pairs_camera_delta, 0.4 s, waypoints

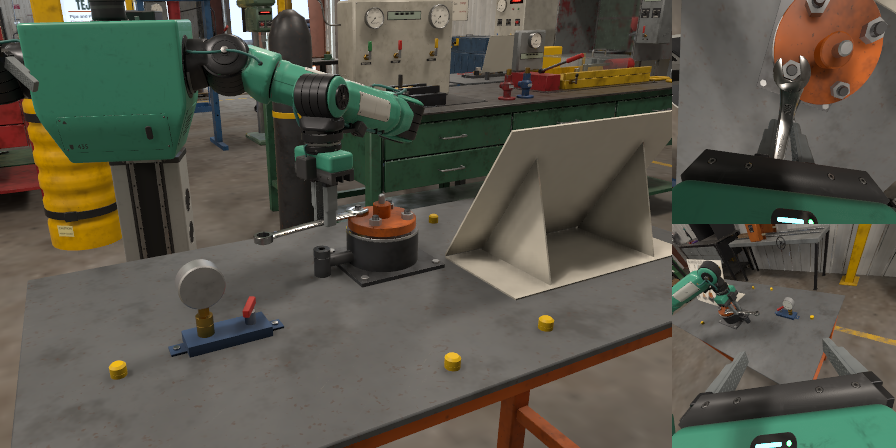R -540 -215 882, 76 62 -20, -50 35 -79, 110. L -19 -12 973, 3 94 34, 59 26 -77, 20. Base. Camera 426, -2 -94 -35

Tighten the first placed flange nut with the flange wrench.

R: position x=+0 y=-1 z=+0 | L: position x=-17 y=-12 z=+32 rotation rx=+0.8 ry=+25.6 rz=+9.6 grip=-20 | base forward=+0 left=+0 turn_left=+0.0
